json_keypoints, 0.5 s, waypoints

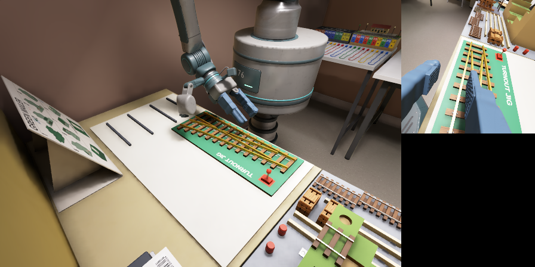R 333 180 756, -14 83 -54, 98 17 1, 47. Base. Camera 744 575 1126, -43 -67 -60, -83 56 -2
{"arm": {"points": [349.3, 80.2, 820.8, 299.8, 173.9, 755.3, 365.8, 185.5, 756.3]}, "base": [0.0, 0.0, 0.000]}

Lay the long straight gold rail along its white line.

{"arm": {"points": [367.3, 21.9, 888.4, 297.5, 112.2, 822.1, 405.8, 131.0, 824.8]}, "base": [0.2, -0.1, 0.000]}
